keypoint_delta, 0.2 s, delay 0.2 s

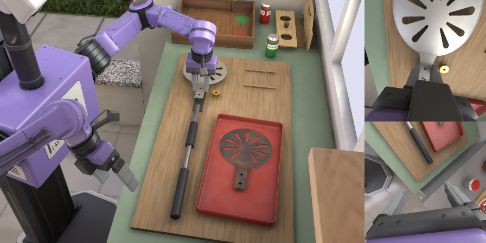R -158 784 589, 42 90 -7, 76 -40 -51, 94. L 56 921 1088, 0 100 0, 99 0 -16, 30. Camera 969, -1 71 71, 100 1 0

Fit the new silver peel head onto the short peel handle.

R500500500 L499512499472501506530501497
